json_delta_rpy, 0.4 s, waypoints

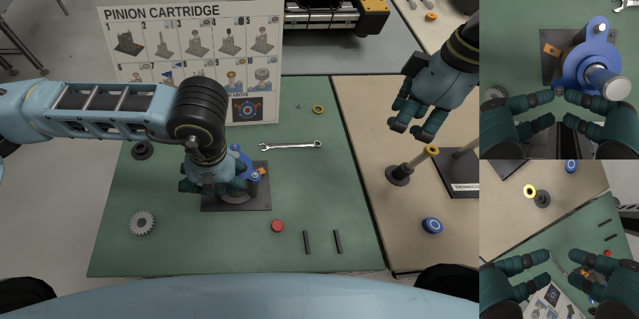R 371 -296 216, 1 1 -100, -86 51 0, 22, tips 19 -19 109, 19 19 109, -19 19 109, -19 -19 109. L 308 41 105, 0 0 -100, -1 -100 0, 10, tips 19 13 109, 19 -13 109, -19 -13 109, -19 13 109. Base. Camera 119 -3 544, 49 -1 -87, -3 -100 0

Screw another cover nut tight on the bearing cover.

{"right": {"position": {"x": 0.1, "y": 0.0, "z": 0.0}, "thumb": {"thumb_x": 0.0, "thumb_y": 0.1, "thumb_z": 0.5}, "index": {"index_x": 0.0, "index_y": -0.1, "index_z": 0.1}, "middle": {"middle_x": 0.0, "middle_y": -0.1, "middle_z": 0.1}, "ring": {"ring_x": 0.0, "ring_y": 0.1, "ring_z": 0.1}}, "left": {"position": {"x": 0.0, "y": 1.6, "z": -0.1}, "rotation": {"roll": -0.4, "pitch": 0.1, "yaw": -3.7}, "grip": 0.03, "thumb": {"thumb_x": 0.0, "thumb_y": -2.4, "thumb_z": 0.1}, "index": {"index_x": 0.0, "index_y": 2.2, "index_z": 0.0}, "middle": {"middle_x": 0.0, "middle_y": 8.6, "middle_z": 0.0}, "ring": {"ring_x": 0.0, "ring_y": -8.6, "ring_z": 0.0}}, "base": {"forward": -0.1, "left": 0.0, "turn_left": 0.0}}
